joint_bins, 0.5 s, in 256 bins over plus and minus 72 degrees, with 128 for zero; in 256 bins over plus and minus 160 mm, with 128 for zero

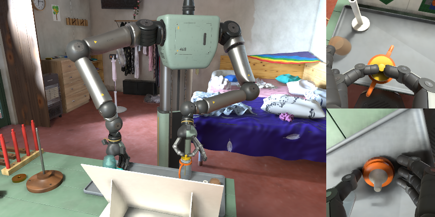R joints 60 72 -122 103 -32 -20 -16, 283 -434 24, 0 0 -100, -61 79 0, 65, tips 0 -44 145, 23 36 147, 0 39 147, -23 36 147. L joints 34 12 -98 97 21 -71 148, 416 -133 116, 59 -24 -77, -39 -92 -2, 6, tips 0 14 129, 23 -83 143, 0 -10 131, -23 -83 143. Torso joints 892. Base. Camera 1285 -505 645, -91 27 -31, 28 96 1

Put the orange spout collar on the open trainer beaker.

128 128 128 128 128 128 128 82 128 133 128 128 123 128 128 122 128 128 123 128 128 128 128 127 128 129 128 0 128 128 128 128 128 128 128 128 128 128 128 128 128 128 128 128
